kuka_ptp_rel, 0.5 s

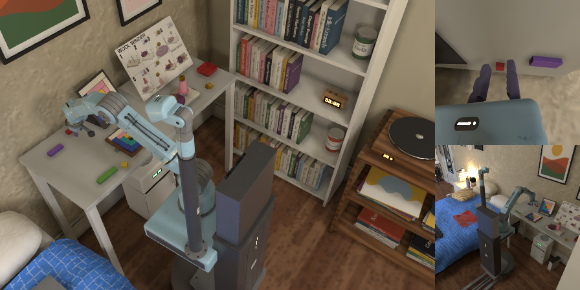R joints -8 50 -11 77 -1 44 -32, 734 19 66, 29 -2 -96, -26 96 -10, 29. Torso joints 513. Base. Camera -537 758 1393, 37 -57 -73, -84 -54 -1

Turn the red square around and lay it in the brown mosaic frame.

PTP_REL {A1 1.34, A2 15.78, A3 -5.31, A4 -31.80, A5 -0.86, A6 19.24, A7 12.23}
